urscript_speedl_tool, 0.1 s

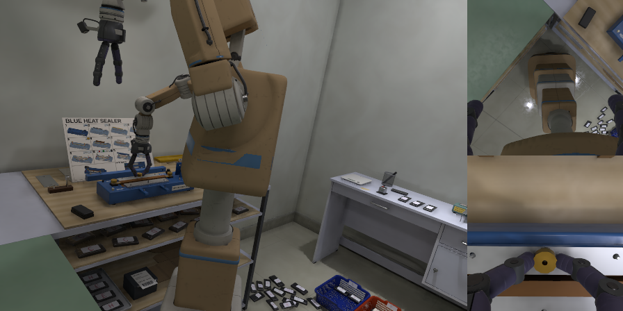R -351 508 1384, 0 100 0, 75 0 67, 17, tips 0 -17 146, 0 16 146. L -329 76 897, 0 100 0, 3 0 100, 126, tips 0 75 146, 0 -74 147. Base. Camera 600, 4 25 97, 99 -15 0

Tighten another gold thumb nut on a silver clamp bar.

speedl(in_tool([0.000, 0.000, 0.000, 0.05, -0.01, 2.03]), a=5) # right
rq_move(250) # right
set_thumb([0.000, 0.000, 0.000]) # right
set_index([0.000, 0.000, 0.000]) # right
speedl(in_tool([0.000, 0.000, 0.000, 0.00, 0.00, 0.00]), a=5) # left
rq_move(0) # left
set_thumb([0.000, 0.000, 0.000]) # left
set_index([0.000, 0.000, 0.000]) # left
set_base([0.000, 0.000, 0.00])
